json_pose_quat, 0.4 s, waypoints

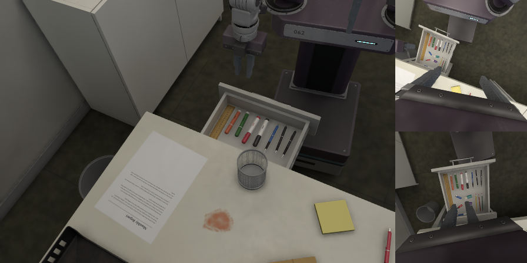R 382 -239 393, 5 -1 -100, 8 100 -1, 24. L 401 71 634, 0 0 -100, 0 100 0, 110. Camera 1067 -46 1219, -46 -26 -85, -33 94 -11
{"right": {"position": [0.382, -0.239, 0.393], "rotation": [0.026, 0.038, 0.999, -0.005], "gripper": 0.024}, "left": {"position": [0.401, 0.071, 0.634], "rotation": [0.001, 0.000, -1.000, -0.001], "gripper": 0.110}}

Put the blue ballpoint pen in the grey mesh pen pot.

{"right": {"position": [0.392, -0.186, 0.249], "rotation": [0.046, 0.063, 0.997, 0.003]}}
